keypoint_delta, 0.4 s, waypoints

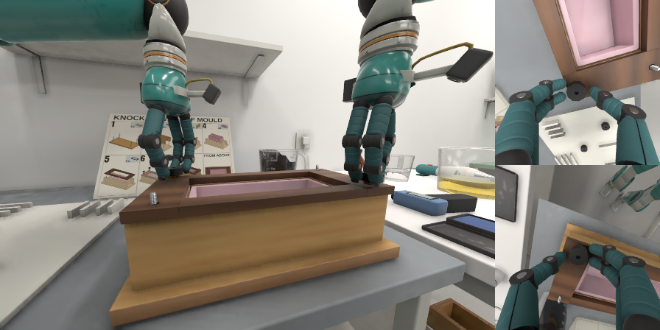R 181 43 236, 0 100 0, -79 0 -61, 34, tips 0 -26 146, 12 25 146, -12 25 147. L -127 44 275, -1 100 0, -8 0 -100, 34, tips 0 27 145, 12 -25 146, -12 -25 147. Base. Head 7 9. Camera 173, 0 15 99, 100 0 0

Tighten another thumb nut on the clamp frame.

R497501501458499526547499475t500501500i500500500m500500500 L503499500547502516449500485t500499500i500501500m500500500 B500500500 E499500
